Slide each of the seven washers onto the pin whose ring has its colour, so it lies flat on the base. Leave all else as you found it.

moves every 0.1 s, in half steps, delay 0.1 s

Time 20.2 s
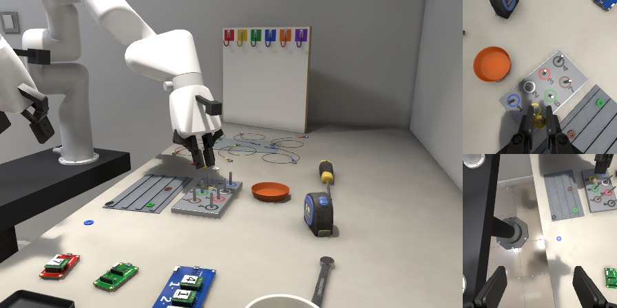C517 R412541415512590541592506461089e305459417 L485568462523591464416500446018e393471536

hold
hold
hold
hold
L500500500
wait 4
L500502500
hold
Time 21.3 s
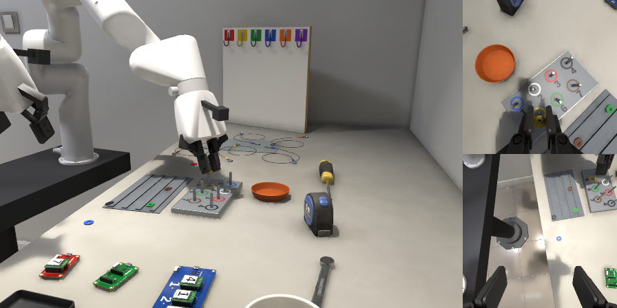C517 R412541415512590542592506461089e305459417 L487570462524591465417500444018e394473535

L500504500
L500506500
L500510500
L500514500
L500520500
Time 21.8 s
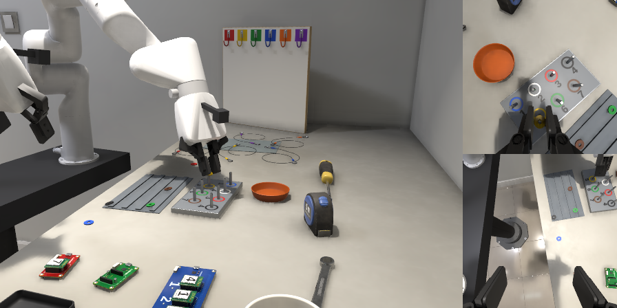C517 R412541415512590542592506461089e305459417 L487571462524591465417500444018e395473534

L500526500
L500524500
L500518500
L500510500
L500504500
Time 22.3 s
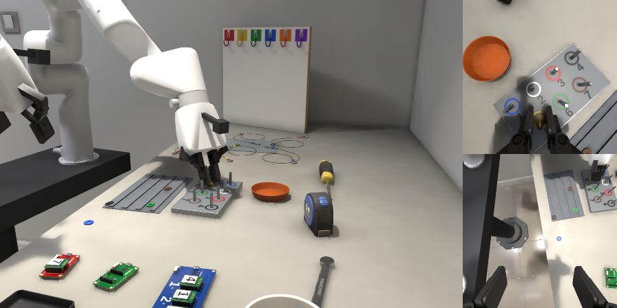C517 R412541415512590542592506461089e305459417 L487577462524591465417500444018e397475533

L500502500500500500517
hold
hold
hold
hold
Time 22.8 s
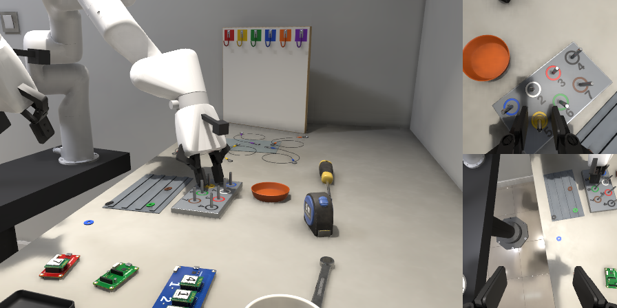C517 R412541415512590542592506461089e305459417 L487577462524591465417500444035e397475532

hold
L500476500
L495452496
L474436479499500498500
L443450458499500498500
L419470439497502499500
L411486432496500498500e456492495
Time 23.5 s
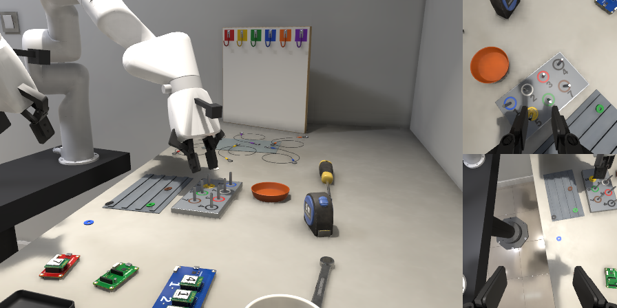C517 R412541415512590542592506461089e305459417 L482567458524590464417500444035e392471536

L407504432e457498486
L401502427498502497500e457502486
L406500431
L407504432496500498500
L404508427496500498500
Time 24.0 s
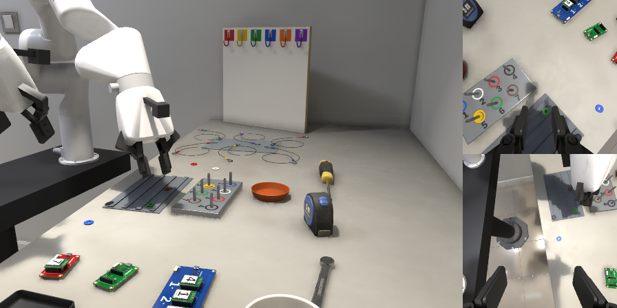C517 R412541415512590542592506461089e305459417 L459565441526589462417500445035e381470534

L406516431496502498500
L417530437
L429546447499500498500
L450554464499500498500
L473548482
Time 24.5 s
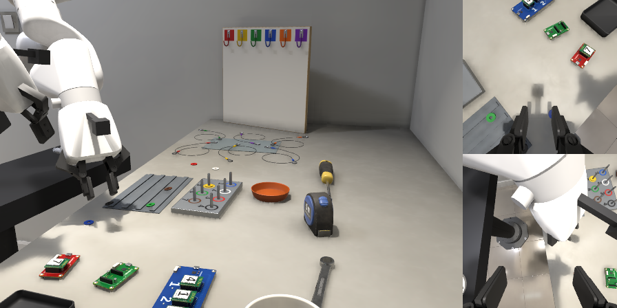C517 R412541415512590542592506461089e305459417 L436571424527587460417500445035e373475527

L501526497
L502510499
hold
hold
hold
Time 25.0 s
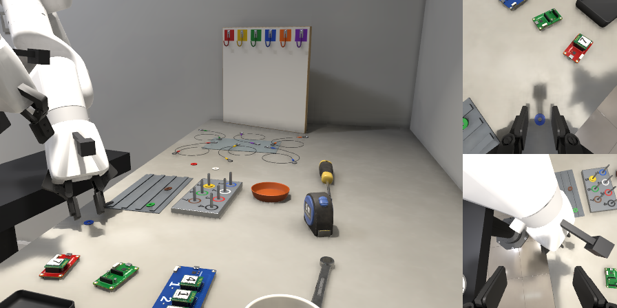C517 R412541415512590542592506461089e305459417 L433578422527587459416500445035e372478523

hold
hold
L499504498500500500489
L499510496
L498514497
L500510500
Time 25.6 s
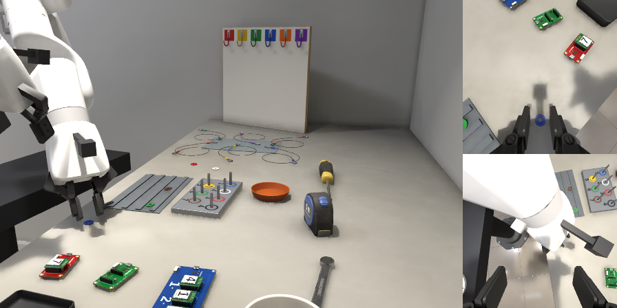C517 R412541415512590542592506461089e305459417 L433579422527587459416500445024e372478522

L501506502
hold
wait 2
L500500500500500500492
hold
hold
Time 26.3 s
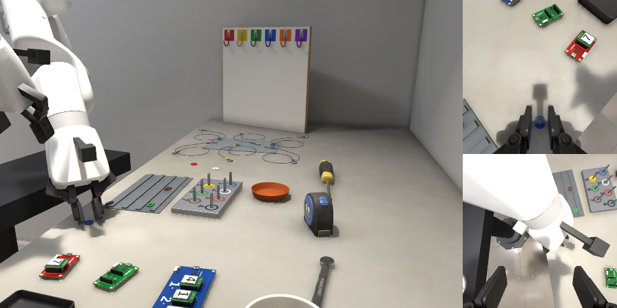C517 R412541415512590542592506461089e305459417 L433580422527587459416500445024e372479522

hold
hold
hold
L500498500
L500496500
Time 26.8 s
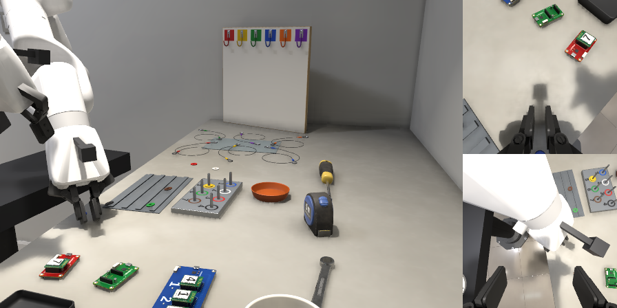C517 R412541415512590542592506461089e305459417 L433580422527587459416500445016e372479522

L500492500
L500488500
L500488500
hold
hold
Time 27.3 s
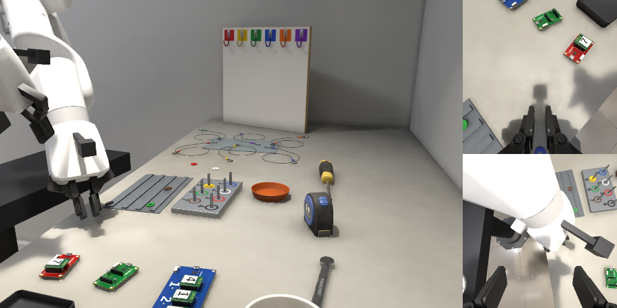C517 R412541415512590542592506461089e305459417 L433578422527587459416500445016e372478523

hold
L500496500498500501519
L500494500
hold
hold
hold
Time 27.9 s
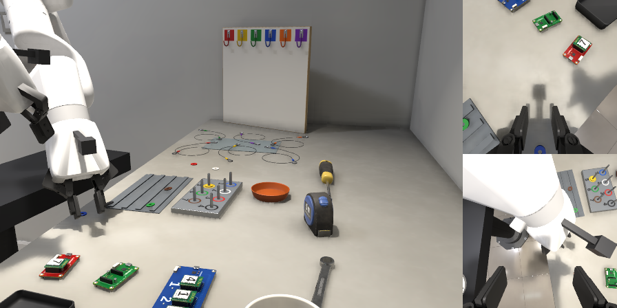C517 R412541415512590542592506461089e305459417 L433577422527587458416499445035e372477523

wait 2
L492492513500504500500
L483486525502510499500
L476488533502520499500
L474500534503526501500
L478512532501524502500
L482514524500516500500
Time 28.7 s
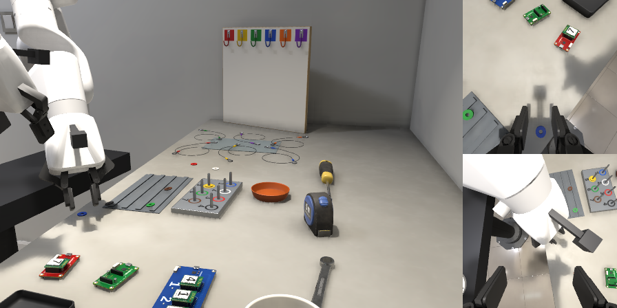C517 R412541415512590542592506461089e305459417 L429576428522587457410501456035e375472530

L487516513501508502500
L498504504
L504498499500500500500
hold
hold
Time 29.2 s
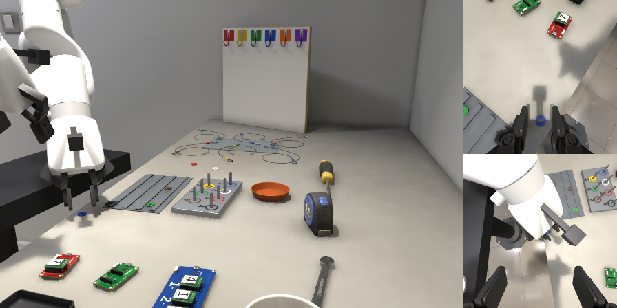C517 R412541415512590542592506461089e305459417 L427578431518587455407500462035e377471532

hold
hold
L498506501500500500489
L498512501
L498514501e499506491
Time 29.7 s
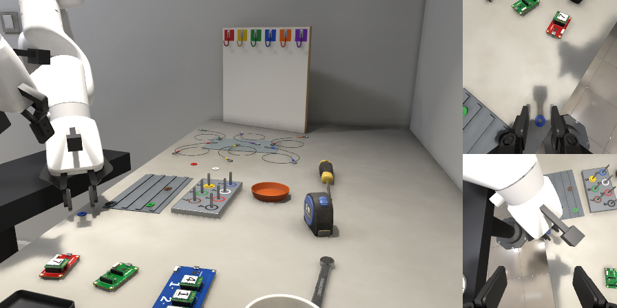C517 R412541415512590542592506461089e305459417 L426578431518588455407500463028e377471532

L502510499e497506492
hold
hold
hold
L500500500500500500492
hold
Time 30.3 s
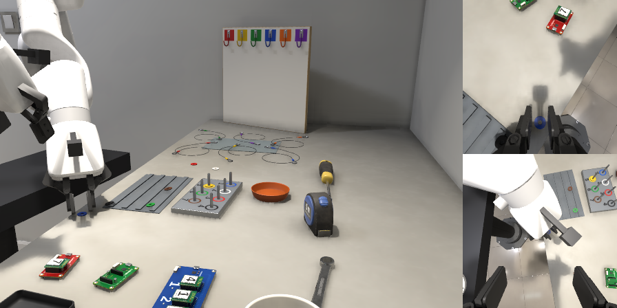C517 R412541415512590542592506461089e305459417 L426580431518588455407500463024e377472530

hold
hold
hold
L500496500
L500492500
L500486500
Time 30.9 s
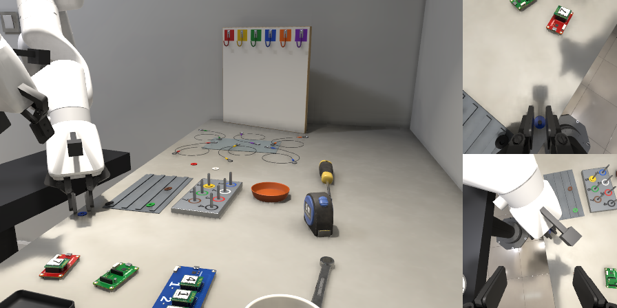C517 R412541415512590542592506461089e305459417 L426580431518588455407500463017e377472530

L498490501
hold
hold
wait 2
L517490508
L537480516500498500500
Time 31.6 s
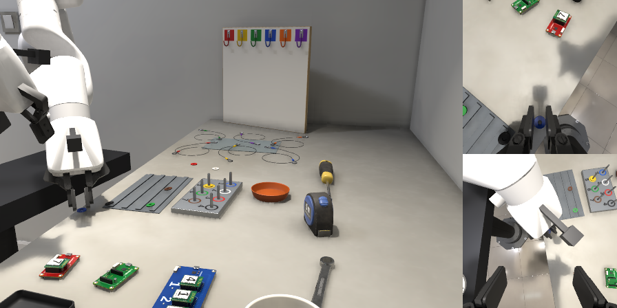C517 R412541415512590542592506461089e305459417 L426578431518588455407500463017e377471532

L564466527500492500500
L573464533501490502500
L585460537498490501500
L595462542500488500500
L591472543501486502500
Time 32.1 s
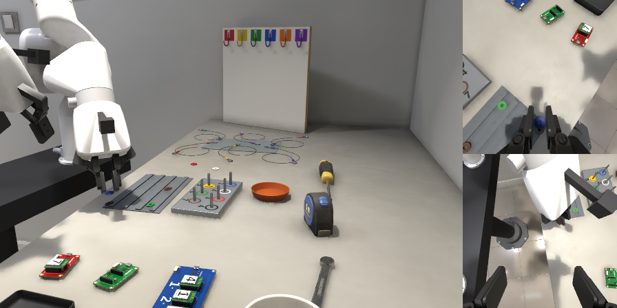C517 R412541415512590542592506461089e305459417 L442570438521587456410500457017e380468537

L593474542500486500500
L601486548500484500500
L596492544500486500500
L597498541500486500500
L599502547500484500500e526514485
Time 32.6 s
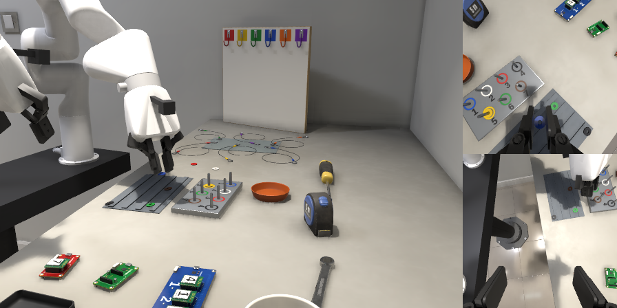C517 R412541415512590542592506461089e305459417 L466565448526588459416500446017e386468538

L598500546500486500500
L595500542500488500500
L595502542500488500500
L584508540500490500500
L558516526500494500500
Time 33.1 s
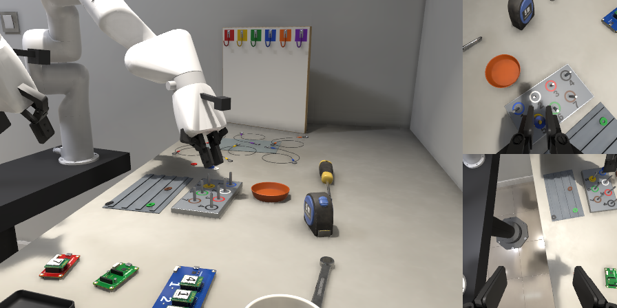C517 R412541415512590541592506461089e305459417 L491566460530588463423500436017e395472535

L537522516
L513518506
hold
hold
L500500500
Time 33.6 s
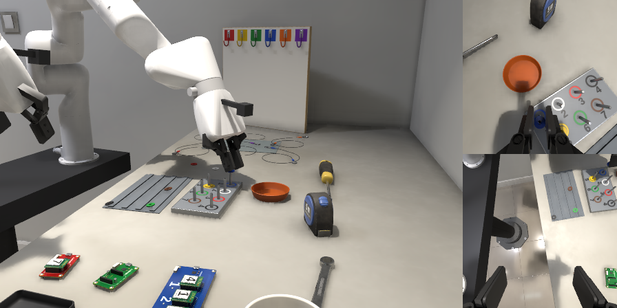C517 R412541415512590542592506461089e305459417 L499569464531588464425500434017e400475533

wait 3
L500502500
L500504500
L500506500
L500506500
L500510500
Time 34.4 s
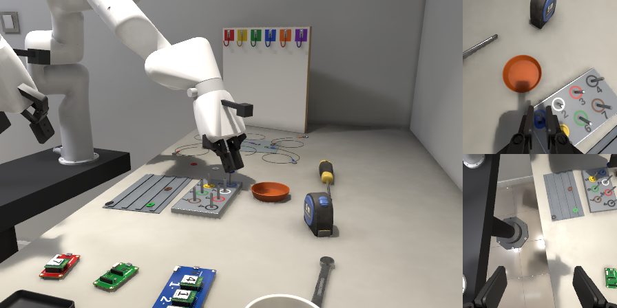C517 R412541415512590542592506461089e305459417 L500570464531588464425500434017e400476533

L500516500
L500524500
L500526500
L500524500
L500520500
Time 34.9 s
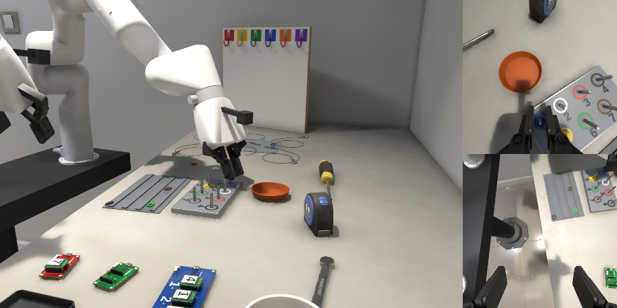C517 R412541415512590542592506461089e305459417 L500574464531588464425500434017e401477532

L500512500
hold
L500500500499500498517
hold
hold
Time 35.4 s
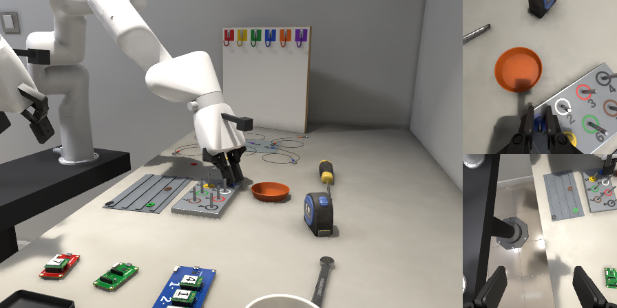C517 R412541415512590542592506461089e305459417 L500577464532588464425500434017e402478531

hold
hold
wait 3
L500478500
L499456506500498500500
L494440528500496500500
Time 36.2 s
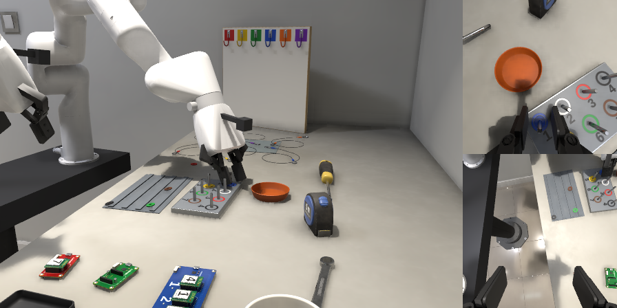C517 R412541415512590542592506461089e305459417 L499576464532588464425500434034e402478532

L484452559501496502500
L479470588501494502500
L476488598501494502500
L472510603502494503500
L475514603501492502500
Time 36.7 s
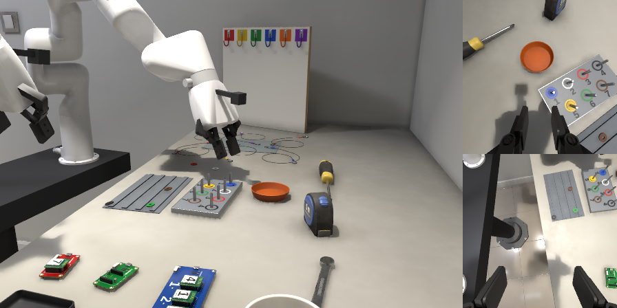C517 R412541415512590542592506461089e305459417 L496566479533588465427500431034e395468543

L478530594
L478550575501496502500
L487554549501496502500e507504493
L496542522
L497526502
